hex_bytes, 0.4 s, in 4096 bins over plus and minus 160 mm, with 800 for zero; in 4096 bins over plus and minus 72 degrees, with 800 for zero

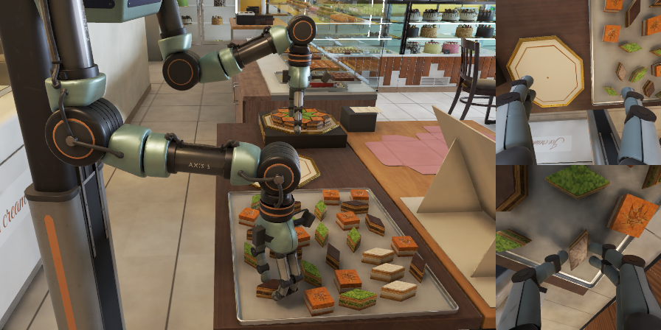R 51 513 614, -1 100 0, 56 0 -83, 30, tips 0 -24 145, 12 24 146, -12 23 146. L 133 344 1076, 0 100 0, -7 0 -100, 126, tips 0 75 145, 12 -74 147, -12 -74 147. Base. Camera 546, 0 41 91, 100 -1 0

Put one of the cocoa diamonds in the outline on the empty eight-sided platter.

7FA7FB816800800800E698008597E28007C07EF8007BB7EE800800800800800800000800800800800800800800800800800800800
